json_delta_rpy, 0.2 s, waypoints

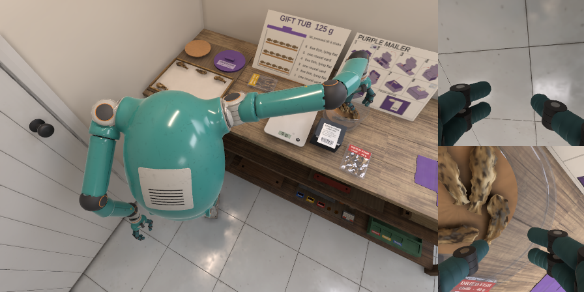R 257 -813 869, -20 -42 -89, 24 -90 37, 39, tips 0 -31 146, 12 24 147, -12 24 146. L -250 251 340, -30 -11 -95, 77 -61 -17, 39, tips 0 29 146, 12 -28 146, -12 -28 146. Base. Camera -454 -212 1678, 51 4 -86, 4 -100 -3

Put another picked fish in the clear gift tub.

{"right": {"position": {"x": 16.2, "y": 100.7, "z": 30.0}, "rotation": {"roll": 1.7, "pitch": -7.3, "yaw": -14.3}, "grip": 0.27, "thumb": {"thumb_x": 0.0, "thumb_y": 4.6, "thumb_z": -0.7}, "index": {"index_x": 0.0, "index_y": 0.7, "index_z": -0.2}, "middle": {"middle_x": 0.0, "middle_y": -0.5, "middle_z": -0.3}}, "left": {"position": {"x": -0.7, "y": -0.3, "z": 0.7}, "rotation": {"roll": -0.1, "pitch": -0.2, "yaw": 0.2}, "thumb": {"thumb_x": 0.0, "thumb_y": -0.2, "thumb_z": -0.3}, "index": {"index_x": 0.0, "index_y": -0.3, "index_z": 0.1}, "middle": {"middle_x": 0.0, "middle_y": -0.3, "middle_z": 0.1}}, "base": {"forward": -0.1, "left": 0.2, "turn_left": -0.1}}
